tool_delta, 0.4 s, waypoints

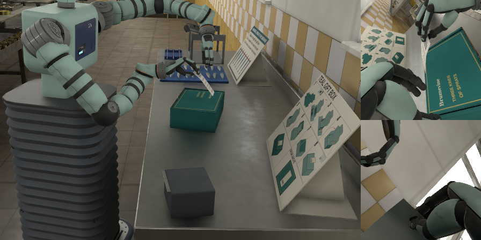R 75 420 1470, 89 42 -19, 43 -90 0, 0, tips 12 36 103, 17 42 105, 4 43 105. L 118 416 1611, 0 100 0, -22 0 98, 40, tips 13 -13 105, 18 -66 105, 3 -65 105. Base. Camera 610, 1 39 92, 100 -3 0

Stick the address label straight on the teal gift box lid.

R504473514500499512501t506526485i499479488m500487492 L497471515500500509499t500501500i500500500 B500500500
